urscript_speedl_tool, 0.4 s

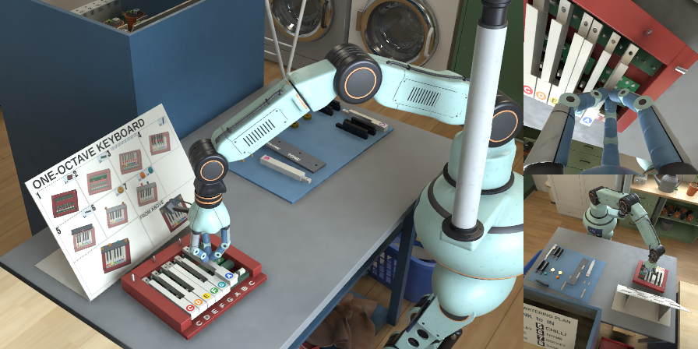R -108 1072 1170, -2 100 -4, 68 4 73, 1, tips 0 -13 146, 5 3 146, -5 3 146. Base. Camera 1140, 1 59 81, 100 -1 0

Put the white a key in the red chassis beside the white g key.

speedl(in_tool([0.001, 0.000, 0.022, 0.00, 0.00, 0.00]), a=5)
rq_move(253)
set_thumb([0.000, 0.000, 0.000])
set_index([0.000, 0.000, 0.000])
set_middle([0.000, 0.000, 0.000])
set_base([0.000, 0.000, 0.000])
